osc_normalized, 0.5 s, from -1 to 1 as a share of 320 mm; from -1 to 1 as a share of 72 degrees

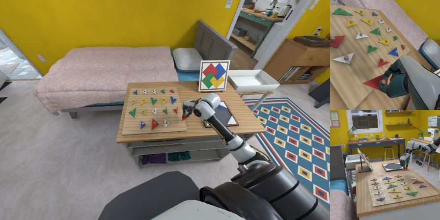R 456 -350 73, -1 7 -100, 100 9 0, 1, tips 15 35 125, 16 59 126, 6 43 72, -10 40 64, -21 39 57. Base. Camera 99 -36 636, 59 -27 -76, -39 -92 2

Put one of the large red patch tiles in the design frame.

[0.069, -0.431, 0.002, -0.003, 0.001, -0.244, 1.00, 0.000, 0.000, 0.000, 0.000, 0.000, 0.000, 0.000, 0.000, 0.000, 0.000, 0.000, 0.000, 0.000, 0.000, 0.000, 0.000, 0.000, 0.000]
